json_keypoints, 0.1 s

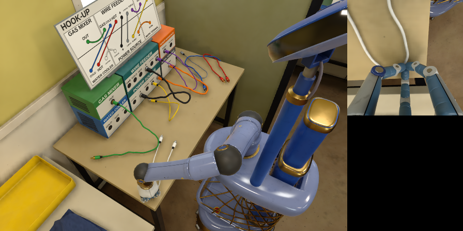R 327 418 815, 4 -4 -100, -82 57 -5, 1, tips 0 -7 144, 8 5 146, -8 5 146. Base. Camera -35 719 1911, 36 -53 -76, -85 -52 -4
{"arm": {"points": [322.7, 422.7, 934.5, 335.7, 412.6, 815.2, 318.7, 424.4, 814.1], "thumb": [0.0, -7.3, 144.1], "index": [7.7, 4.6, 146.1], "middle": [-7.7, 4.6, 146.0]}, "base": [0.0, 0.0, 0.000]}

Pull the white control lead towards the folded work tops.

{"arm": {"points": [322.9, 423.1, 933.6, 341.3, 409.3, 814.6, 313.5, 428.7, 812.9], "thumb": [0.0, -24.6, 145.6], "index": [10.9, 6.2, 146.7], "middle": [-9.7, 5.5, 146.2]}}
